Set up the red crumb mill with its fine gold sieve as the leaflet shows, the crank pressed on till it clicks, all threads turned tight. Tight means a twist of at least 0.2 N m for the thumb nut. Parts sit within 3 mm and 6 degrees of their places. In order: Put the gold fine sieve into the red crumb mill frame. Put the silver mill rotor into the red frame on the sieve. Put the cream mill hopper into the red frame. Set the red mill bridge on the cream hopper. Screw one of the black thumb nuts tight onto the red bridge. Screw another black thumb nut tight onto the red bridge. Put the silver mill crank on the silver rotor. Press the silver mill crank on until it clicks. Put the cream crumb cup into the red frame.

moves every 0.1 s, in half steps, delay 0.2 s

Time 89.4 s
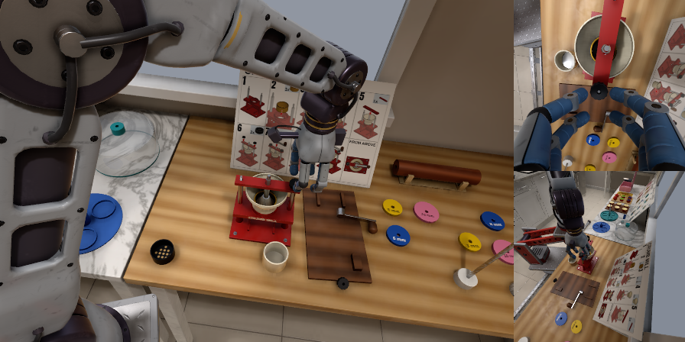C550 R533628356500600500473500596028t519478647i518522647m482522647r482478647e465525305

R485508512500374500500
R483510508500374502500
R481510504500374502500
R482512500500374500500
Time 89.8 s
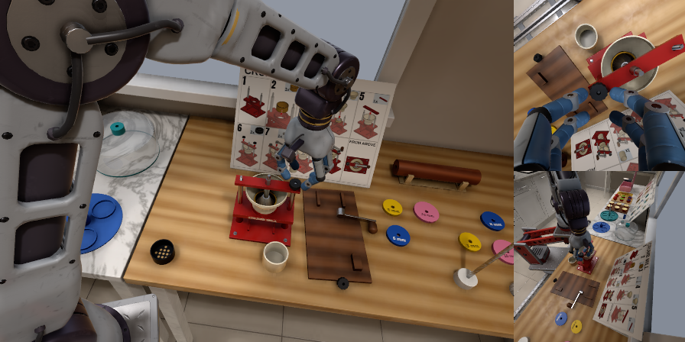C550 R530629359500600499409500540028t519478647i518522647m482522647r482478647e464525306

R484508498500400500500
R492504499500448500500
R498502500500484500500
R500500500
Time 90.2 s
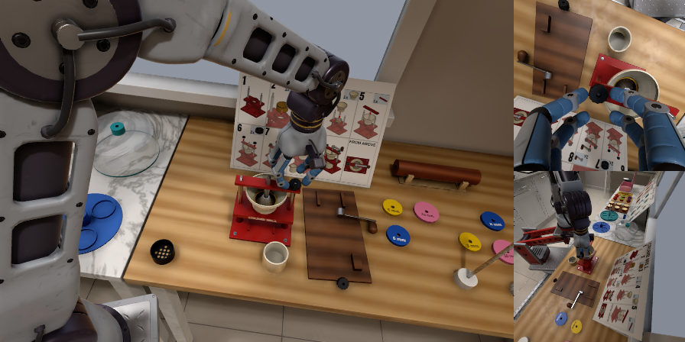C550 R527631359500600499406500466028t519478647i518522647m482522647r482478647e463525306

hold
R500500500500502500500t500502500i500497500m500498500r500502500
R502500500500508500500t500506500i500494500m500495500r500505500
R504500500500522500500
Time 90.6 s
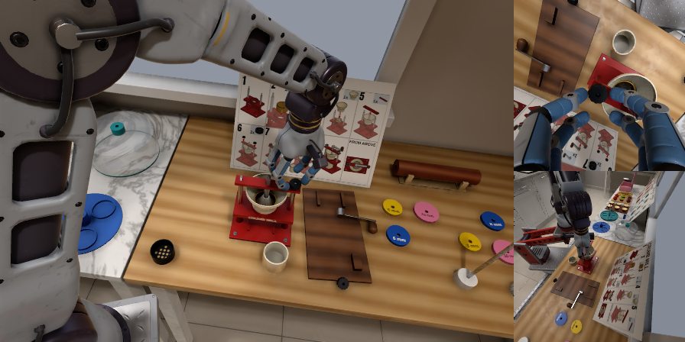C550 R527631359500600499407500464028t519478647i518522647m482521647r482478647e463525306

R508500501500556500500t500500499i500497500m500495500r500505500
R514500501500592500500t500499499i500499499m500495500r500505500
R516500500500612500500t500504499i500496499m500499500r500501500
R517500496500616500500t500519494i500476490m500480491r500520491
